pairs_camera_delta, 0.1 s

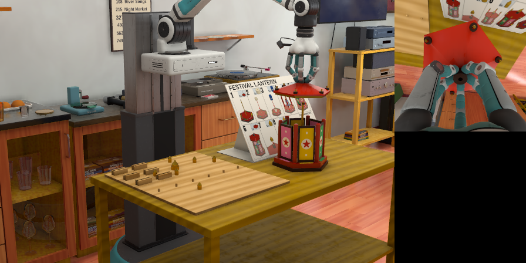R 376 -187 1957, 0 97 24, 100 1 -5, 20, tips 0 -19 145, 18 -6 146, 11 15 146, -9 14 146, -17 -6 145. Base. Camera 605, 0 -97 -24

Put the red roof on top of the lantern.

position x=+6 y=+12 z=+8 rotation rx=+0.0 ry=-0.3 rz=-0.5 grip=-15 thumb thumb_x=+0 thumb_y=+22 thumb_z=-14 index index_x=-32 index_y=+10 index_z=-24 middle middle_x=-17 middle_y=-28 middle_z=-23 ring ring_x=+18 ring_y=-26 ring_z=-24 little little_x=+29 little_y=+12 little_z=-23 | base forward=+0 left=+0 turn_left=+0.0
